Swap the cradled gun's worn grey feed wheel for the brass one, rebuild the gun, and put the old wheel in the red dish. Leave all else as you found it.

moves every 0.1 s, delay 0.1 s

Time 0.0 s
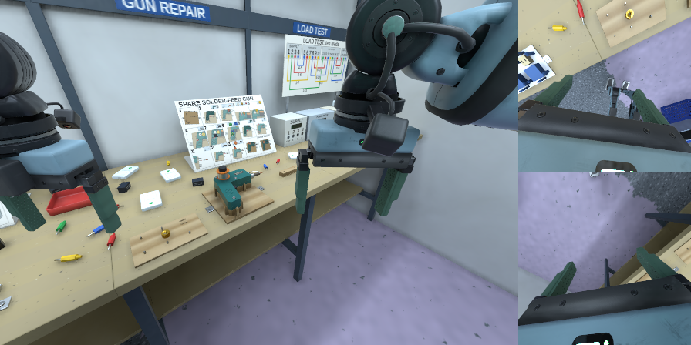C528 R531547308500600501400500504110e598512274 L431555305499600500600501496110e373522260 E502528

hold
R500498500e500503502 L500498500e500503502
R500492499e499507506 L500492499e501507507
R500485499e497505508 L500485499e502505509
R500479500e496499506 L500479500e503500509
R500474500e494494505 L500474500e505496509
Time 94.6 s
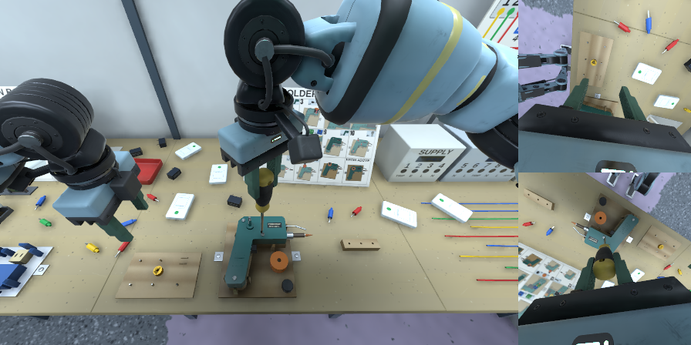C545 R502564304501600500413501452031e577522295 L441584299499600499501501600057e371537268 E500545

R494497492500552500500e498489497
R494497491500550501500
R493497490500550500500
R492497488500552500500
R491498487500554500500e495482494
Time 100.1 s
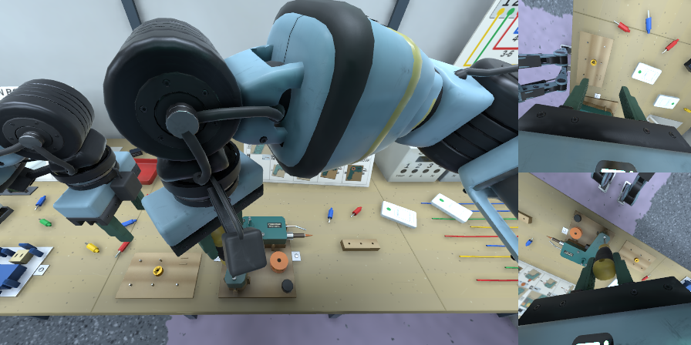C545 R488566282501600500420501440031e561527298 L441584299499600499501501600057e371537268 E500545

R499493500500549500500e504482496
R500496500500555500500e504484496
R500499500500557500500e504486496
R500499501500557501500
R500499501500557501500e504485495
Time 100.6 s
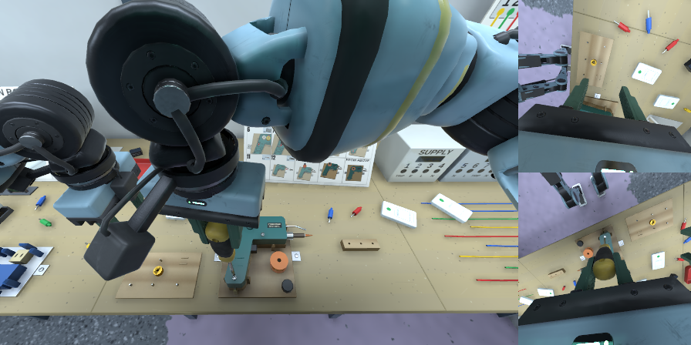C545 R488564282499600500407499538031e563518296 L441584299499600499501501600057e371537268 E500545

R500499500500557500500
R500500500500555500500
R500500500500552500500
R500499501500552500500
R500500501500554500500
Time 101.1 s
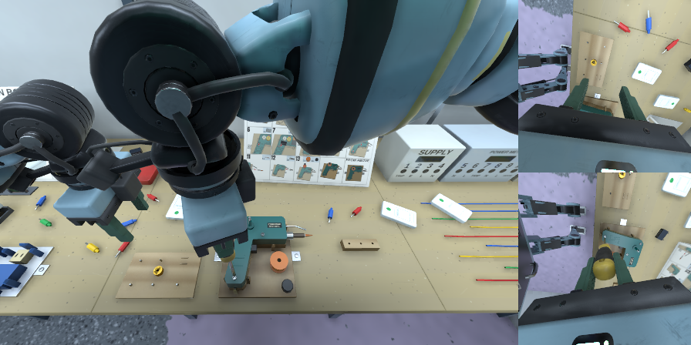C545 R488564282499600501486499599031e564510293 L441584299499600499501501600057e371537268 E500545

R500500501500556500500
R501499500500557500500
R501499500500558500500
R500500500501558500500e499479488
R500500500501557500500
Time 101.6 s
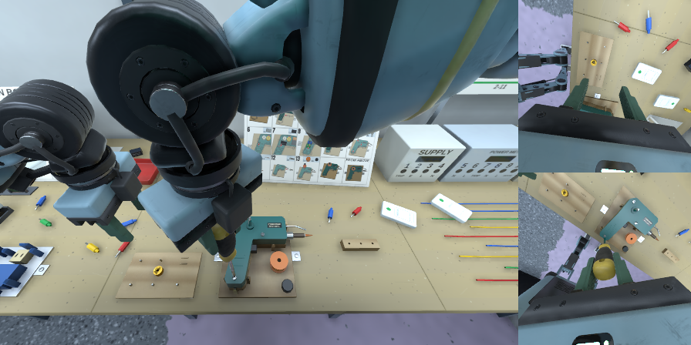C545 R488564282499600502581499558031e564501288 L441584299499600499501501600057e371537268 E500545

R501499500500557500500
R501499500500557500500e496478485
R500500500500557500500
R500500500500556500500
R500499500500555500500
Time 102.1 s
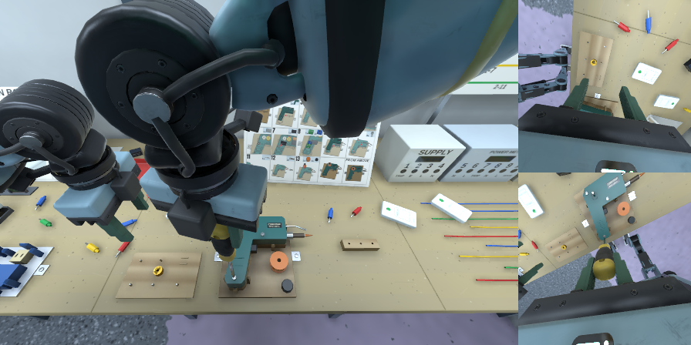C545 R488565282501600502589500455031e562490280 L441584299499600499501501600057e372537268 E500545

R500499500500548500500
R500500500500533500500e499497497
R500500500500519500500e503506506
R500499500500508500500
R500500500500502500500
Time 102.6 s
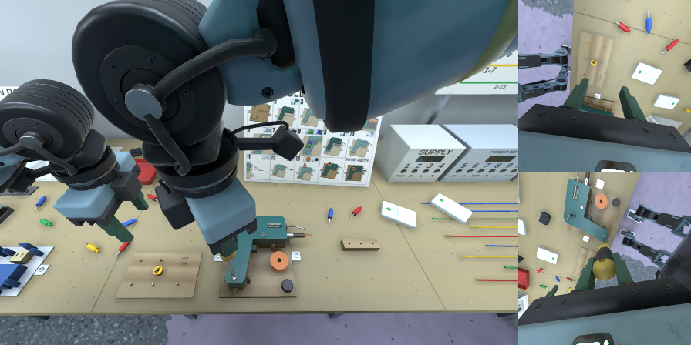C545 R488564282501600501552501415031e561488278 L441584299499600499501501600057e371537268 E500545

hold
hold
hold
R501501500e502504503
R501504500e502508507
R500507500e501509508
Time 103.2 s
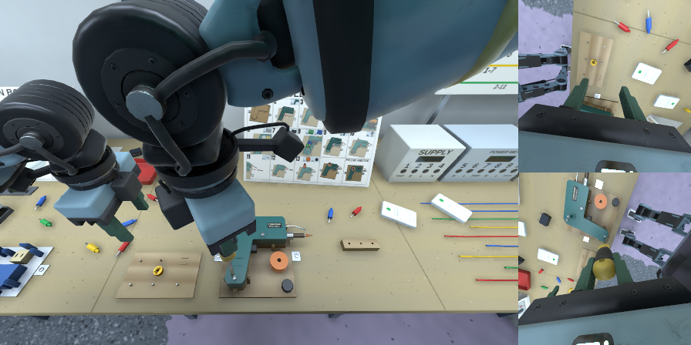C545 R488565282501600501552501415031e561489279 L441584299499600499501501600057e371537268 E500545

R499509500500499500500e500509508
R500508500500493500500e501509507
R500505500500484500500
R500503500500470500500
R500502500499457500500
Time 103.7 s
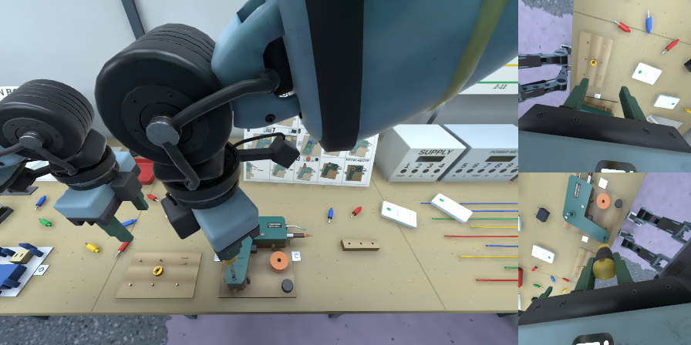C545 R488568282501600502567501426031e562494283 L441584299499600499501501600057e371537268 E500545

R500502500499449500500
R500502499499445500500
R500502499499444500500
R500502499499443500500
R500502499499442500500e502519510
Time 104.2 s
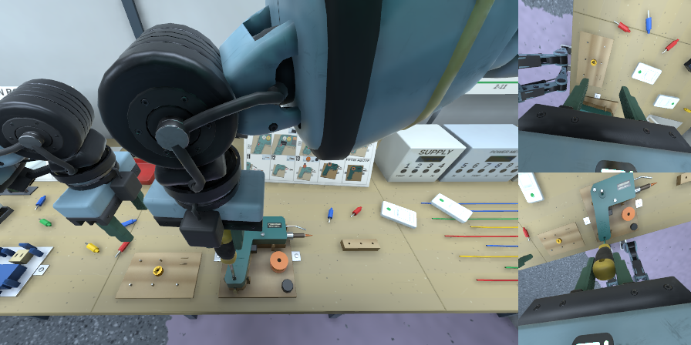C545 R488568282500600503599500515031e564505290 L441584299499600499501501600057e371537268 E500545

R500502499499442500500
R500502500499443499500
R500502500499443499500
R500502500499443499500
R501502499499443499500e501513505
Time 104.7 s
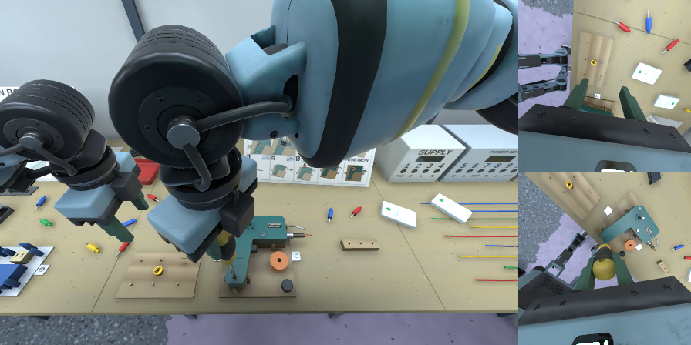C545 R488568282499600502533498595031e564515295 L441584299500600499501501600057e372537268 E500545

R501502499499445499500e499506502
R501502499499447499500
R501502499499446499500
R501502500499444499500
R501502500500443499500e497514504
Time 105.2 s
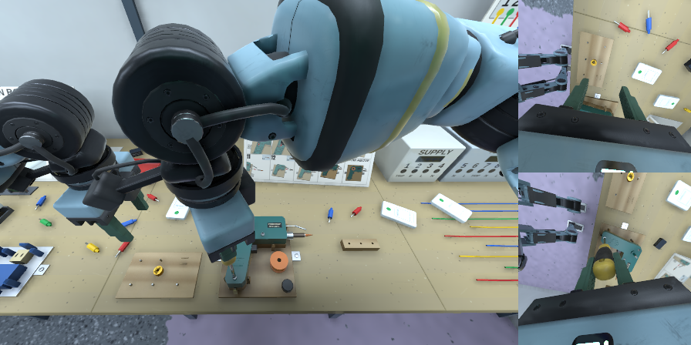C545 R488568282499600501435499576031e564521297 L441584299499600499501501600057e371537268 E500545

R501502499500443500500
R500502500500442500500
R500502500500442500500e496512503
R500502500500443500500
R500502500500443500500
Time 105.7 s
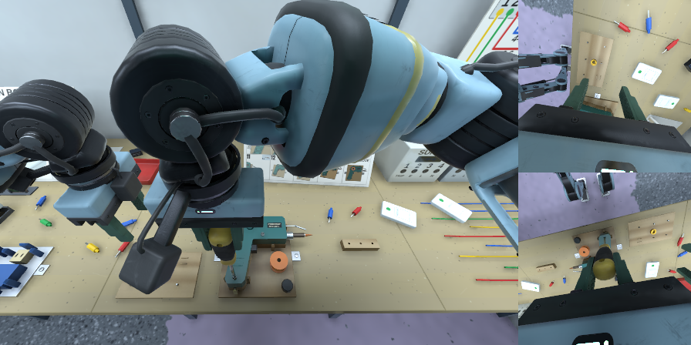C545 R488568282500600500402500478031e562528298 L441584299499600499501501600057e371537268 E500545

R500502500500443500500
R500502500499445500500
R500501500499453500500
R500500500499464501500
R500497500499485501500
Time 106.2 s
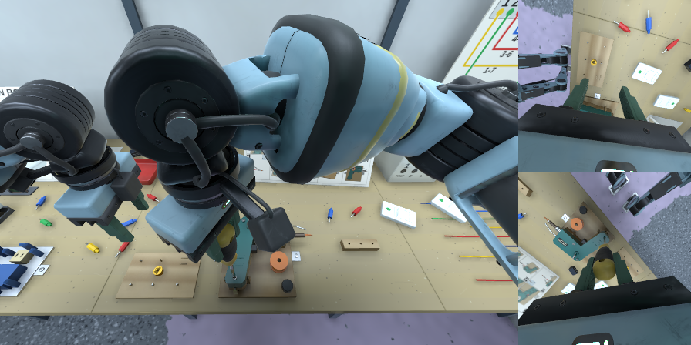C545 R488568282502600501463502407031e560534299 L441584299499600499501501600057e371537268 E500545

R500493500500506501500
R499491499500527500500
R499492500500544500500
R500495500500552500500
R500497500500555500500
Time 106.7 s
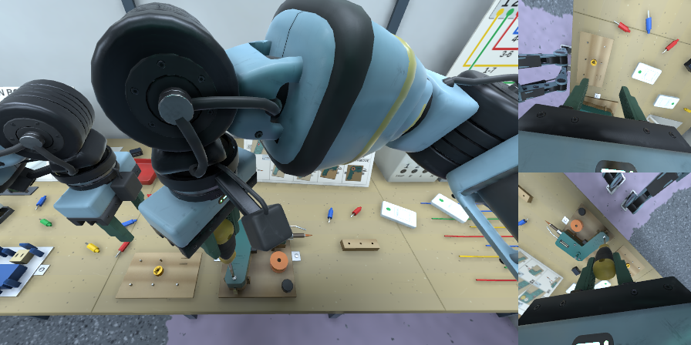C545 R488565282501600500437501422031e560530298 L441584299499600499501501600057e371537268 E500545

R500499500500556500500
R500499500500556500500
R499500500500557501500
R500500500500557500500
R500500500500557500500e504485496
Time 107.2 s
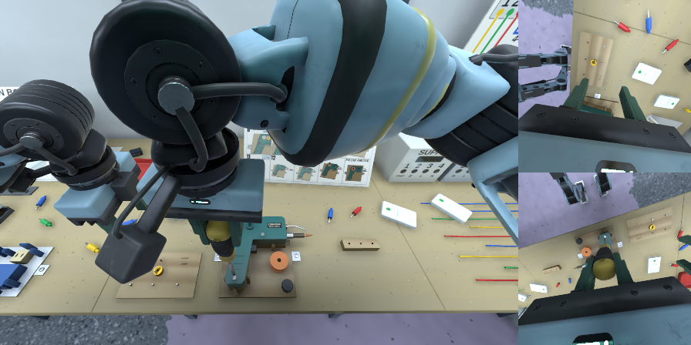C545 R488564282499600500404499529031e562523297 L441584299499600499501501600057e371537268 E500545

R499499501500556500500
R500499501500556500500
R500500501500557500500e504482494
R500500500500557500500
R500499500501557500500
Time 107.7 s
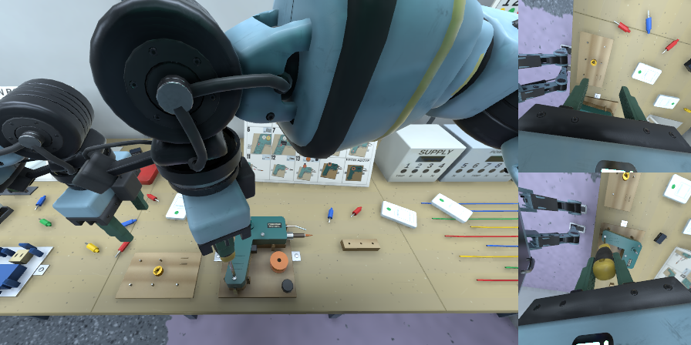C545 R488564282499600501480499598031e564514294 L441584299499600499501501600057e371537268 E500545

R500499500501556500500
R501500501500556500500
R501500501500557500500e501481491
R500500501500557500500
R500499500500556501500
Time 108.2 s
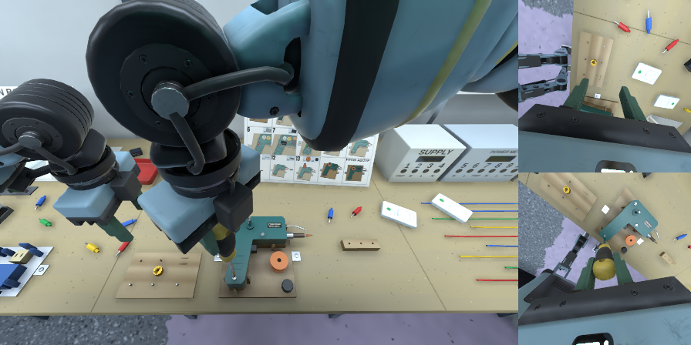C545 R488564282500600502577499563031e564504289 L441584299499600499501501600057e371537268 E500545

R500499500500556500500e499479488
R501499500500555500500
R500500500500552500500
R500500500500541500500e498493495
R500499500500527500500e499502501
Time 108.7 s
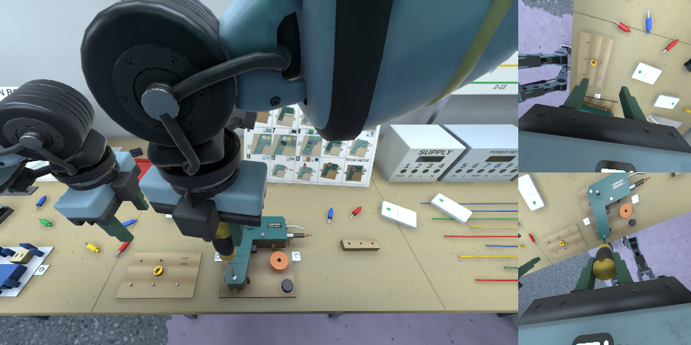C545 R488564282500600502595500468031e563496284 L441584299499600499501501600057e371537268 E500545

R500500500500514500500
hold
hold
hold
R501500500500500500500
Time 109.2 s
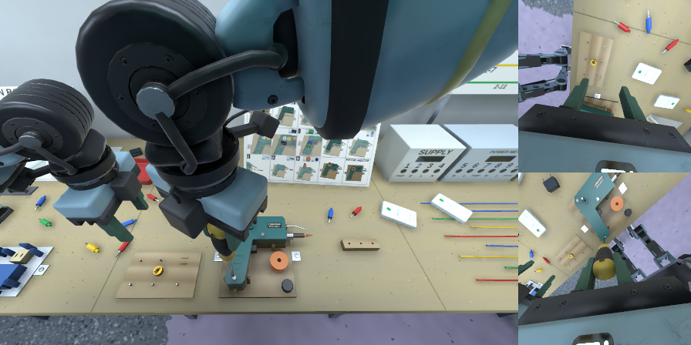C545 R488564282500600502587501451031e563496285 L441584299499600499501501600057e371537268 E500545

hold
hold
hold
R500501500
R500504500
R500507500
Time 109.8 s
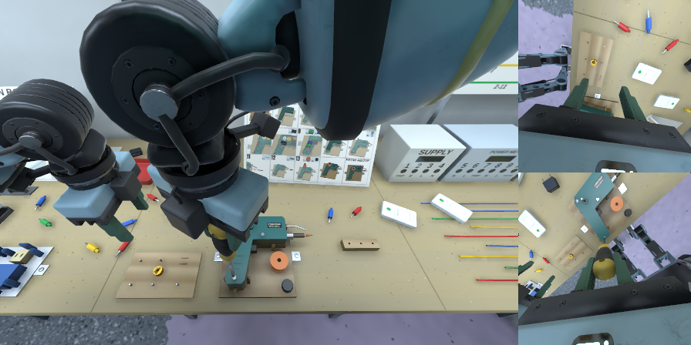C545 R488565282500600502587501451031e564496285 L441584299499600499501501600057e371537268 E500545

R500509500500499500500
R500508500500493500500
R500505500500484500500
R500503499500470500500
R500502500499458500500
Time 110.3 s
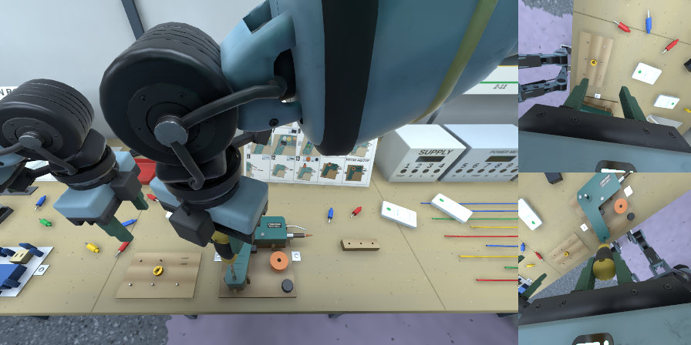C545 R488568282500600503597500475031e563500287 L441584299499600499501501600057e371537268 E500545

R500502500499449500500
R500502500499445500500
R500502499499443500500
R500502499499443499500e500517508
R500502499499443499500
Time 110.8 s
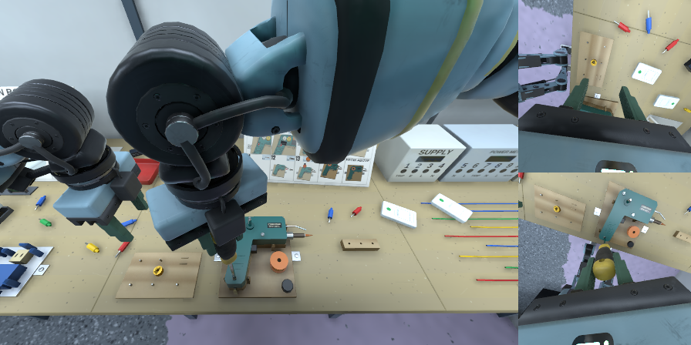C545 R488568282499600503572499569031e564510292 L441584299499600499501501600057e371537268 E500545

R500502499499443499500
R501502500499444499500
R501502500499443499500
R501502500499443499500e499515505
R501502499500443499500
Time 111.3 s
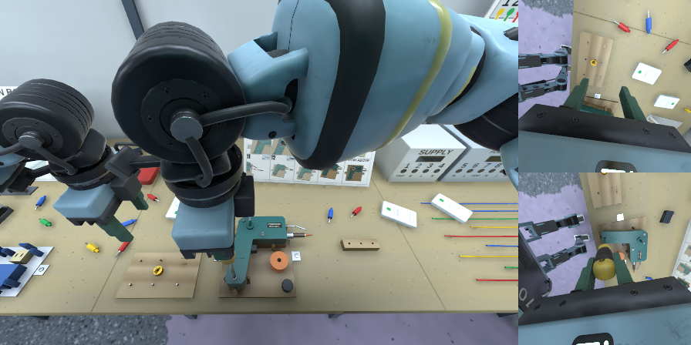C545 R488568282498600501473499596031e564519296 L441584299499600499501501600057e371537268 E500545

R501502499500443499500
R501502500500443499500
R501502500500443500500e496513503
R501502500500443500500
R500502500500443500500
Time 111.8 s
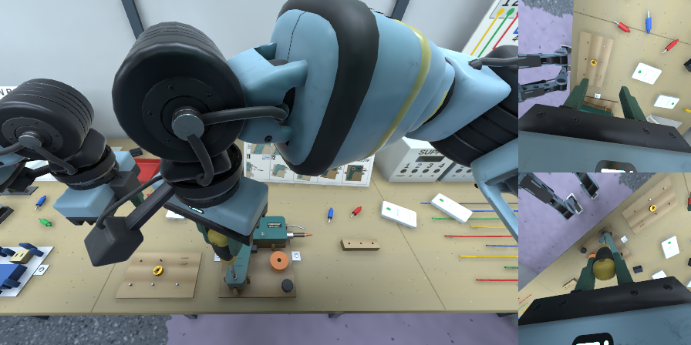C545 R488568282499600500402499521031e562527298 L441584299499600499501501600057e371537268 E500545

R500502501500444500500
R500502501500444500500
R500502500500446500500e498506501
R500501500500456500500e500499500
R500499500500469500500
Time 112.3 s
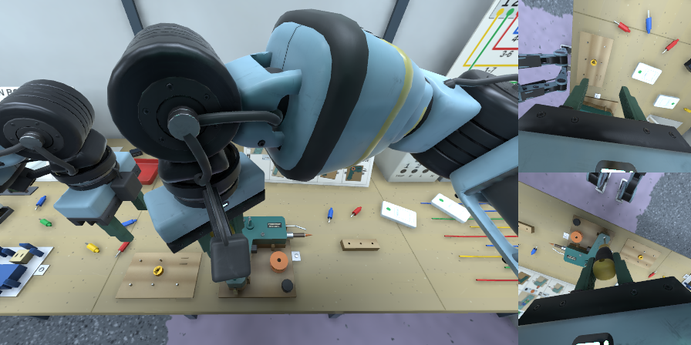C545 R488568282501600500424501435031e561531298 L441584299499600499501501600057e371537268 E500545

R500495500500491501500
R499492500500513501500
R500492500500533500500
R500493500500547500500e503485497
R499495501500553500500e504482496
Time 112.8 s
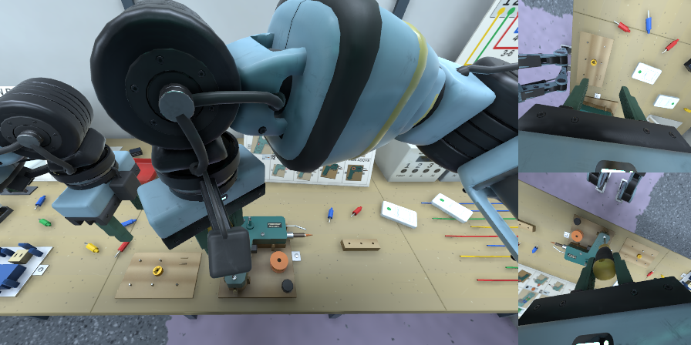C545 R488564282500600500409500458031e561526298 L441584299499600499501501600057e371537268 E500545

R499498501500555500500e504483496
R500500500500556500500
R500499500500556501500
R500499500500556501500
R500500501500556500500e504482494
